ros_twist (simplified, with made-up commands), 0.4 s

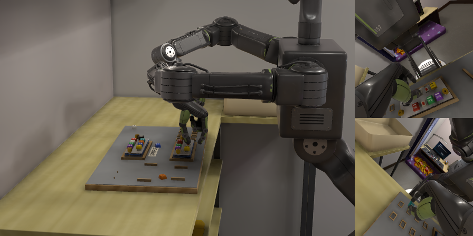R 370 -246 91, 2 -3 -100, -98 -20 -1, 2, tips 16 35 124, 16 59 126, 7 45 65, -10 42 58, -22 41 52. L 345 -7 60, 0 8 -100, 100 7 0, 10, tips 15 -29 124, 15 -64 125, 7 -44 70, -10 -40 63, -21 -38 57. Base. Camera 174 1693 581, 13 -96 -26, -99 -13 0

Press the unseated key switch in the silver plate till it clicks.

right_twist: {linear: {x: 0.000, y: 0.001, z: 0.001}, angular: {x: 0.00, y: 0.00, z: 0.00}}
right_gripper: {position: 0.001}
right_thumb: {thumb_x: 0.000, thumb_y: 0.000, thumb_z: 0.000}
right_index: {index_x: 0.000, index_y: 0.000, index_z: 0.000}
right_middle: {middle_x: 0.000, middle_y: 0.000, middle_z: 0.000}
right_ring: {ring_x: 0.000, ring_y: 0.000, ring_z: 0.000}
right_little: {little_x: 0.000, little_y: 0.000, little_z: 0.000}
left_twist: {linear: {x: -0.003, y: 0.000, z: -0.024}, angular: {x: 0.00, y: 0.00, z: 0.00}}
left_gripper: {position: 0.009}
left_thumb: {thumb_x: 0.000, thumb_y: 0.000, thumb_z: 0.000}
left_index: {index_x: 0.000, index_y: 0.000, index_z: 0.000}
left_middle: {middle_x: 0.000, middle_y: 0.001, middle_z: 0.006}
left_ring: {ring_x: 0.000, ring_y: 0.000, ring_z: 0.007}
left_little: {little_x: -0.001, little_y: 0.000, little_z: 0.003}
cmd_vel: {linear: {x: 0.000, y: 0.000}, angular: {z: 0.000}}
